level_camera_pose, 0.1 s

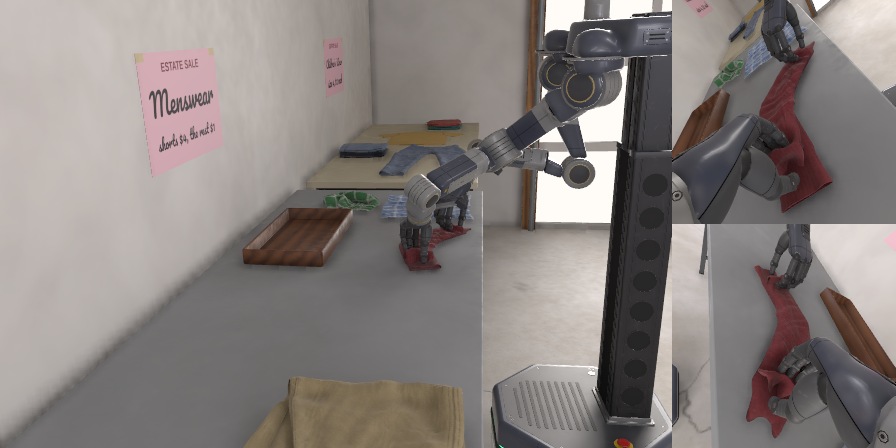R 335 572 1771, -2 100 -1, -79 -3 -61, 36, tips 15 22 125, 21 72 126, 4 72 125, -13 72 122, -27 75 110. L 202 572 1519, 0 100 3, 0 3 -100, 36, tips 15 -21 124, 21 -73 125, 4 -73 125, -13 -74 122, -27 -75 109. Base. Camera 1357, -2 30 95, 100 5 0
R584643693498600499421497439036t500500500i500500500m500500500r500500500l500500500 L550643630500600503500503400036t500500500i500500500m500500500r500500500l500500500 B500500500

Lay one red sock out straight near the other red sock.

R584643693498600499421498439044t500495500i500505500m500505500r500505500l500505500 L550643629500600503500503400045t500505500i500495500m500495500r500496500l500495500
